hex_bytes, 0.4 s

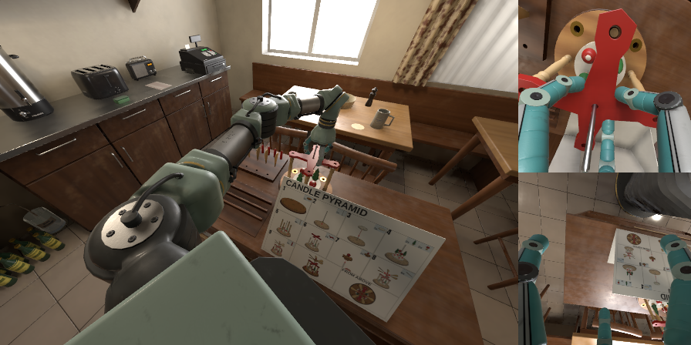R 416 277 18, 0 100 0, -67 0 74, 142, tips 0 -82 147, 71 41 147, -71 41 147. L 240 468 565, -1 100 -2, 93 2 36, 49, tips 0 23 143, 35 -15 146, -35 -14 146. Base. Head 48 44. Camera 668, 0 70 71, 100 0 0

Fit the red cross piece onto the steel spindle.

8008008008008008000008008008008008008008008008008097FE85C800800800C1580080080081F7FD80D7E27F580D800800800800800
